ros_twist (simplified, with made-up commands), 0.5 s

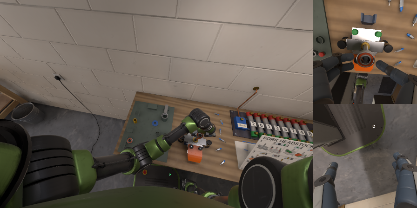R 32 -207 538, 8 -3 -100, 95 -29 9, 126, tips 0 -75 146, 12 74 147, -12 74 147. L 358 -252 983, 0 0 -100, -12 -99 0, 45, tips 0 32 129, 12 -31 131, -12 -30 130. Base. Camera 101 4 1726, 53 5 -84, 8 -100 0

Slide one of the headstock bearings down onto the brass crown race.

right_twist: {linear: {x: 0.000, y: 0.000, z: 0.000}, angular: {x: 0.00, y: 0.00, z: 0.00}}
right_gripper: {position: 0.126}
right_thumb: {thumb_x: 0.000, thumb_y: 0.000, thumb_z: 0.000}
right_index: {index_x: 0.000, index_y: 0.000, index_z: 0.000}
right_middle: {middle_x: 0.000, middle_y: 0.000, middle_z: 0.000}
left_twist: {linear: {x: 0.000, y: 0.000, z: 0.000}, angular: {x: 0.00, y: 0.00, z: 0.00}}
left_gripper: {position: 0.022}
left_thumb: {thumb_x: 0.000, thumb_y: -0.020, thumb_z: -0.005}
left_index: {index_x: 0.000, index_y: 0.017, index_z: -0.003}
left_middle: {middle_x: 0.000, middle_y: 0.017, middle_z: -0.003}
cmd_vel: {linear: {x: 0.000, y: 0.000}, angular: {z: 0.000}}
